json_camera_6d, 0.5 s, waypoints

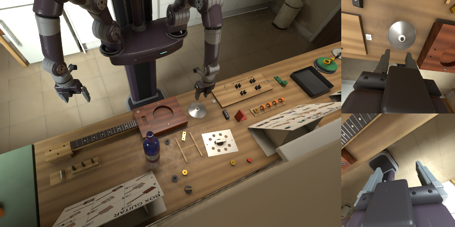R -460 -71 887, -5 50 86, -100 4 -8, 94. L 175 -100 1026, -5 50 87, -93 30 -23, 44. Base. Camera 948, 5 -50 -86
{"right": {"position": [-0.460, -0.071, 0.887], "rotation": [0.074, 0.862, -0.501, -0.996, 0.038, -0.082], "gripper": 0.094}, "left": {"position": [0.175, -0.100, 1.026], "rotation": [0.369, 0.817, -0.444, -0.928, 0.296, -0.227], "gripper": 0.044}, "base": [0.000, 0.000, 0.000]}

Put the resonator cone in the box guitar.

{"right": {"position": [-0.460, -0.075, 0.887], "rotation": [0.080, 0.863, -0.500, -0.995, 0.043, -0.085], "gripper": 0.094}, "left": {"position": [0.175, -0.102, 1.027], "rotation": [0.377, 0.813, -0.443, -0.925, 0.302, -0.233], "gripper": 0.044}, "base": [0.020, -0.011, -0.006]}
